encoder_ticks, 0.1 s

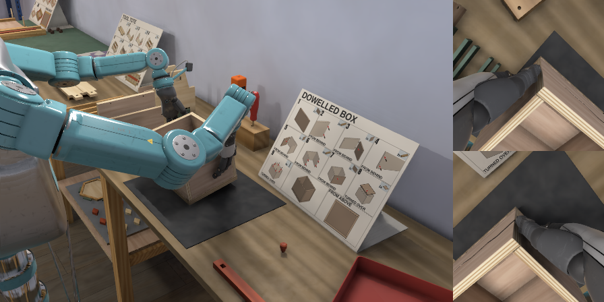R joints 64 21 -53 64 79 -85 118, 559 -70 150, -7 90 -42, 3 -42 -91, 28, tips 68 89 85, 31 128 111, 6 136 117. L joints 65 20 -55 62 80 -84 116, 561 67 150, -9 -90 -42, -4 -42 91, 27, tips 68 -90 85, 31 -128 110, 6 -137 117. Torso joints 398. Base. Camera -76 -989 739, 53 70 -48, 80 -60 1
2777,2287,1443,2775,2946,1080,3387,28,68,89,85,31,128,111,6,136,117,2790,2279,1426,2754,2959,1087,3363,27,68,-90,85,31,-128,110,6,-137,117,398,0,0,2048

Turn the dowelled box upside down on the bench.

2716,2354,1457,2976,2899,1163,3441,13,69,87,88,31,113,119,6,121,126,2733,2349,1438,2960,2911,1167,3424,13,69,-87,87,32,-114,118,7,-121,126,399,0,0,2048
